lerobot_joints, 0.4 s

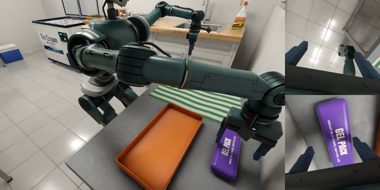R joints 104 29 -119 51 -67 81 -61, 615 -292 52, 0 0 -100, -98 20 0, 91. L joints -26 110 29 112 107 -85 30, 383 383 108, 0 0 -100, 0 -100 0, 110. Torso joints 265. Base. Camera 457 -630 431, -33 74 -59, 92 39 -2
{"right_j1.pos": 103.6, "right_j2.pos": 28.5, "right_j3.pos": -118.5, "right_j4.pos": 50.5, "right_j5.pos": -66.8, "right_j6.pos": 81.4, "right_j7.pos": -61.3, "right_grip.pos": 83, "left_j1.pos": -25.8, "left_j2.pos": 109.7, "left_j3.pos": 29.1, "left_j4.pos": 111.9, "left_j5.pos": 107.1, "left_j6.pos": -85.2, "left_j7.pos": 30.4, "left_grip.pos": 100, "t1.pos": 265.4, "forward.pos": 0.0, "left.pos": 0.0, "turn_left.pos": 0.0}

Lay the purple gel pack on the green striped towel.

{"right_j1.pos": 104.7, "right_j2.pos": 31.5, "right_j3.pos": -119.0, "right_j4.pos": 57.1, "right_j5.pos": -67.9, "right_j6.pos": 79.7, "right_j7.pos": -58.3, "right_grip.pos": 83, "left_j1.pos": -25.8, "left_j2.pos": 109.7, "left_j3.pos": 29.1, "left_j4.pos": 111.9, "left_j5.pos": 107.2, "left_j6.pos": -85.2, "left_j7.pos": 30.4, "left_grip.pos": 100, "t1.pos": 265.4, "forward.pos": 0.0, "left.pos": 0.0, "turn_left.pos": 0.0}
